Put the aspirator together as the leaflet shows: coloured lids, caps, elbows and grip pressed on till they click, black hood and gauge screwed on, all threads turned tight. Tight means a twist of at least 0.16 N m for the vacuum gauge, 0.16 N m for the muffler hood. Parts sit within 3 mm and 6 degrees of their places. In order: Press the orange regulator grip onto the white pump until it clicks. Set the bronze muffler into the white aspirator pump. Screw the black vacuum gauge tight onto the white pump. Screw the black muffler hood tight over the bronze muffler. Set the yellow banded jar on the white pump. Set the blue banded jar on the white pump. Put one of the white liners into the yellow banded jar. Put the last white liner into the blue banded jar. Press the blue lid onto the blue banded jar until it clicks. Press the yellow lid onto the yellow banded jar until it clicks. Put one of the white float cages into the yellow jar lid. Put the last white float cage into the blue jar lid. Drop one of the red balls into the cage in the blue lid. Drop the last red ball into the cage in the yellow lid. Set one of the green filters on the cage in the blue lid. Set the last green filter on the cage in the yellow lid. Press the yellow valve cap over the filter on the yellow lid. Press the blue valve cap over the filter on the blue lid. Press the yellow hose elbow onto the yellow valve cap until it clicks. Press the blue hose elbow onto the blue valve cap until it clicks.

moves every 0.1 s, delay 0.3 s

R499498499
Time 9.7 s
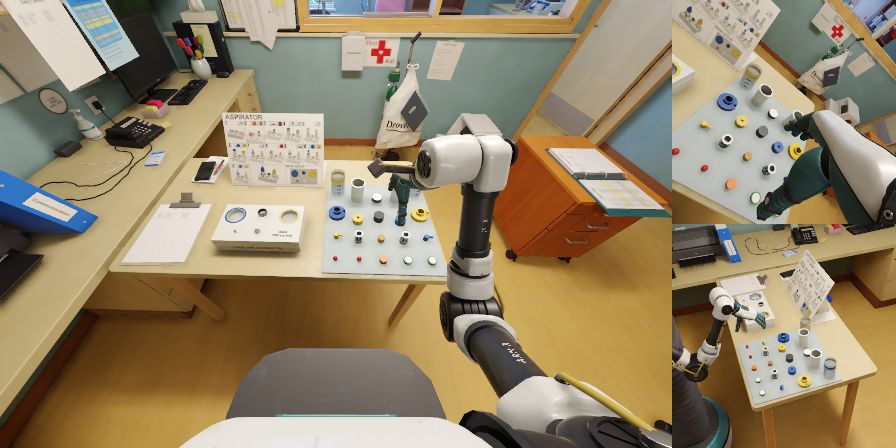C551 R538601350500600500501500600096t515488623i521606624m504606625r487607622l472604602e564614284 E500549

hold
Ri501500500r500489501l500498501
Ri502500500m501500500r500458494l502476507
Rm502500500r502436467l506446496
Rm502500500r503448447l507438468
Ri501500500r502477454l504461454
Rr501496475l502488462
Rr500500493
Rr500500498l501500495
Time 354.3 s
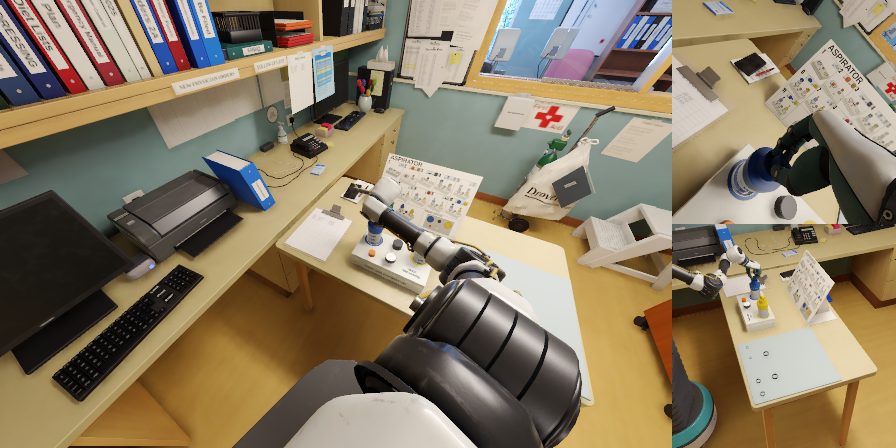C545 R541651411500600500528500596009t515533624i524556625m506557625r490542556l478541551e570604314 E457545

hold
Rt499514496r499501500
R499500499t499512496i499495498m500493497
Rt500506499i500498500m500497499
R499499499t500499500i500501500m500501500r501499500
Rt500497500i500503500m500503500
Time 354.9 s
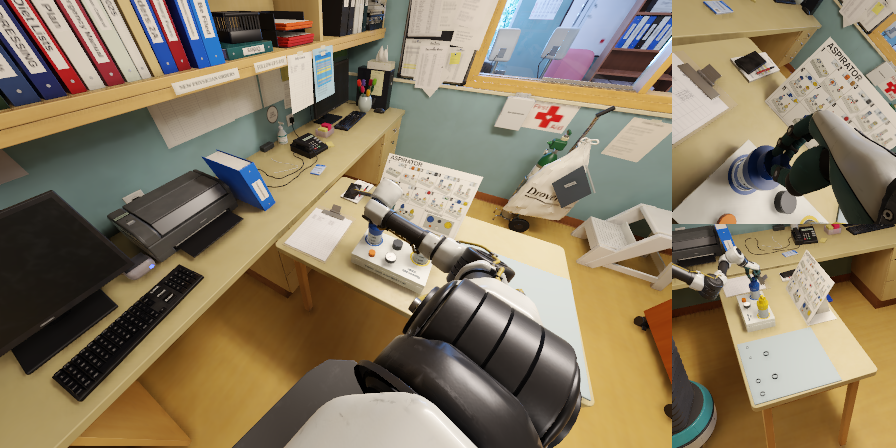C545 R542651409500600500528500596009t515533624i524556625m506557625r490542556l478541551e573603313 E457545

R500499499t500496500i500504500m500504500
R500496499t500490500i501513500m500513500r500499502l500499502
R500492499t500492500i500515500r499499506l500499503
R499485498t500495500i500510500m500508500
R500480497i499503500l501499505
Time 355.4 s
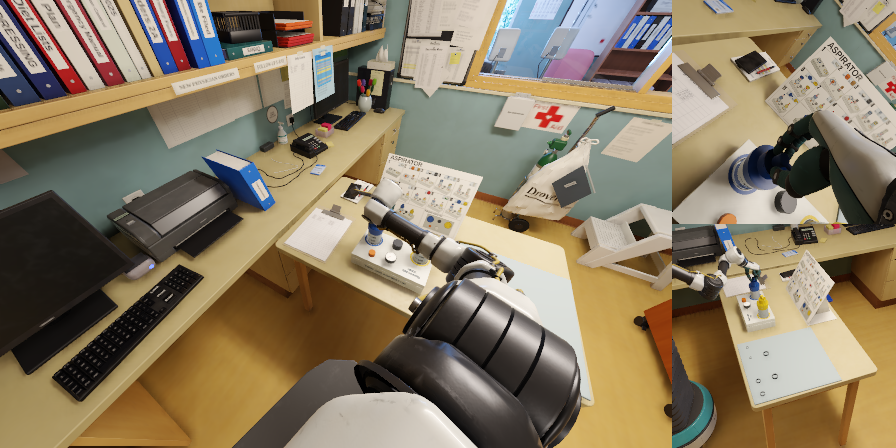C545 R541651409500600500528500596016t515529624i524560625m506561625r491542556l478541551e573603313 E457545

R500479496r500500502
R500484495r500500502l500499504
R500491495r500500502
Rr500500502
R499498499r500500502l501500501
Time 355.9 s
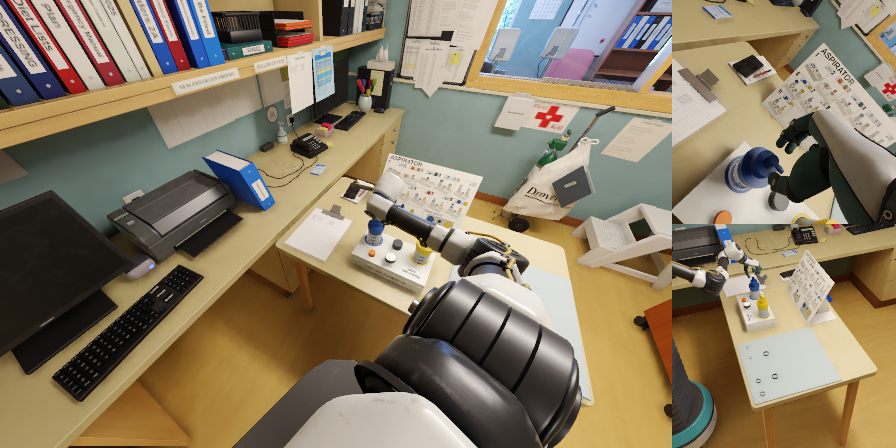C545 R542644408500600500528500596034t515523624i524571625m506571625r490541563l479540557e577597314 E457545

hold
hold
R499493499t500491500i500509500m500509500
R497486498499500499500t500487500i500513500m500513500
R492476494
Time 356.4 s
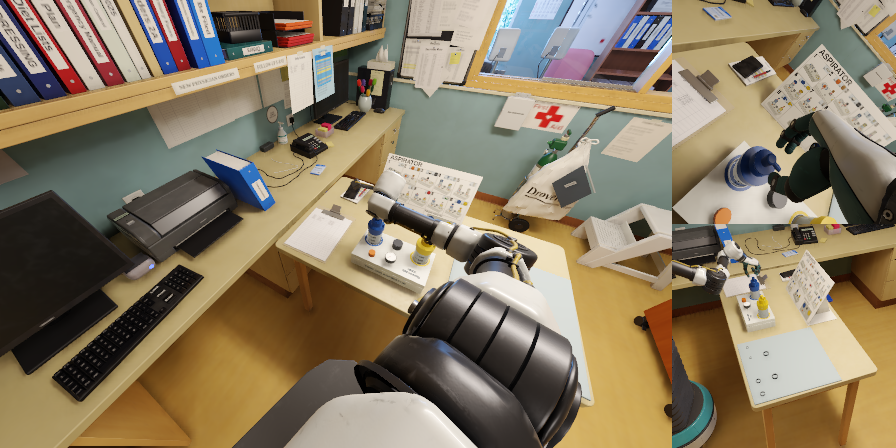C545 R542643408500600500528500596033t515523624i523571625m506571625r490541565l479539559e580593315 E457545

R486469489
R476467482
R466471476
R459479472
R457486471
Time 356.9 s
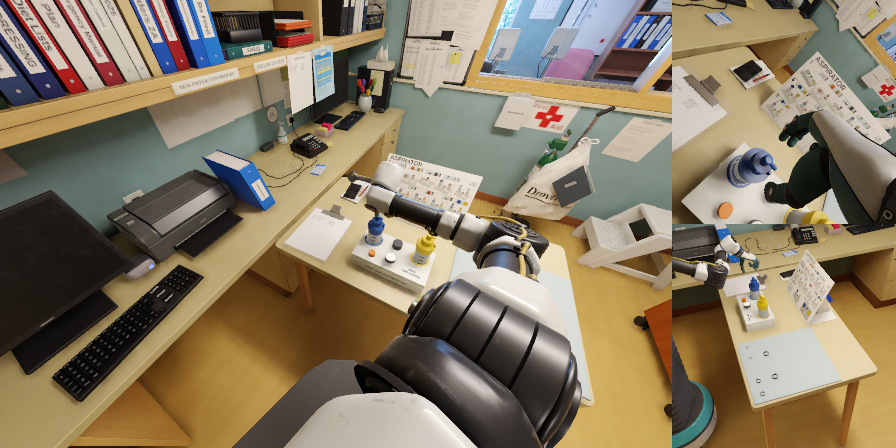C545 R538633405501600500528500596059t515510624i524584625m506584625r490541566l479539559e582586317 E457545

R459492473
R464495476
R473498482
R483499488
R492499494
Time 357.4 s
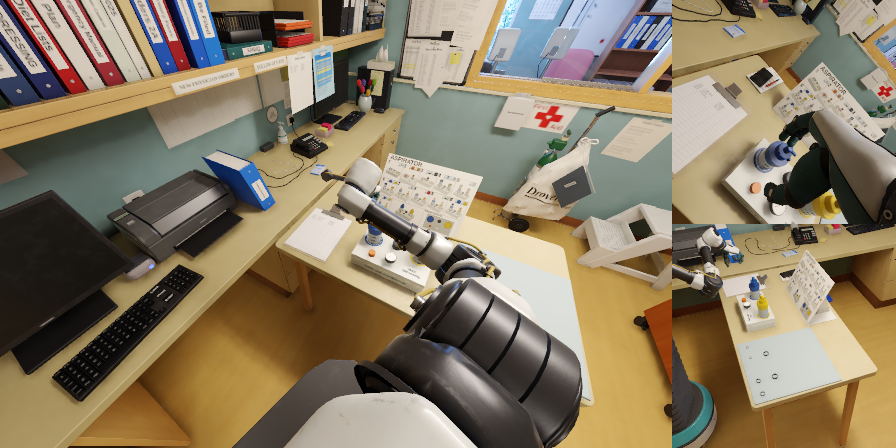C545 R519625392500600500528500596059t515510624i524584625m506584625r490541566l479539559e568604316 E457545

hold
hold
hold
hold
hold
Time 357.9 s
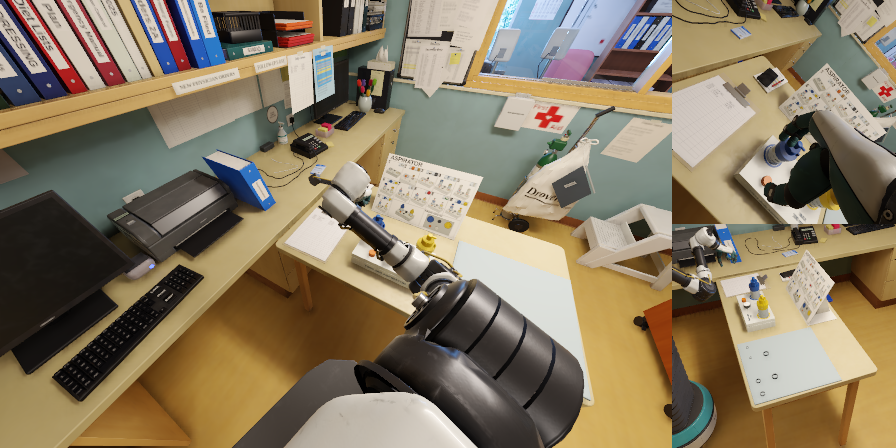C545 R513625388500600499528501596059t515510624i524584625m506584625r490541566l479539559e556614313 E457545

hold
hold
hold
hold
hold
